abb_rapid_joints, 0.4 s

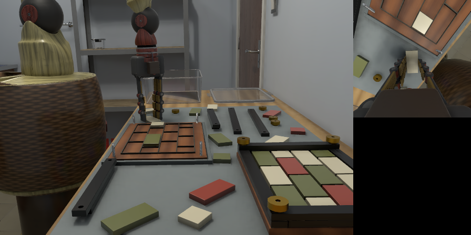R joints 29 1 42 122 0 15 47, 330 -162 38, 1 -1 -100, -97 -25 0, 35. Torso joints 255. Camera 140 -1132 268, 26 93 -24, 96 -28 -3
MoveAbsJ [28.5,1.4,41.7,121.9,-0.3,14.5,47.2], vmax, fine, tool0;
g_MoveTo 35.0;
Set_torso [255.5];

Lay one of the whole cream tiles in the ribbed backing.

MoveAbsJ [28.6,0.3,41.0,122.5,-0.2,15.6,47.2], vmax, fine, tool0;
g_MoveTo 21.8;
